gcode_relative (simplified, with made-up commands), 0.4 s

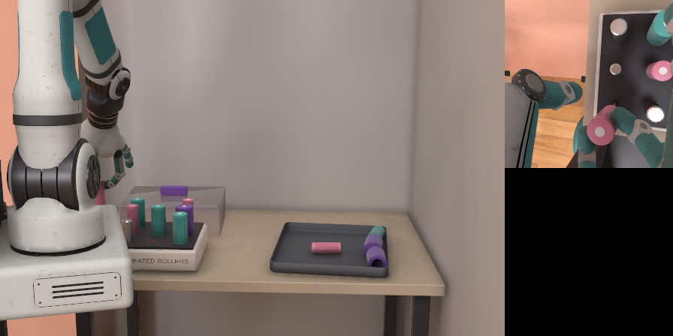R 133 440 193, -13 44 -89, 29 -84 -46, 38, tips 0 -23 145, 93 -30 143, 18 22 146, -19 22 146, -94 -30 143. Base. Camera 84 -1135 554, 24 95 -22, 97 -25 0

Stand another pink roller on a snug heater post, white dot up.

G91 G1 X1.4 Y-1.1 Z-19.5 A2.4 B2.2 C0.1 S22.7
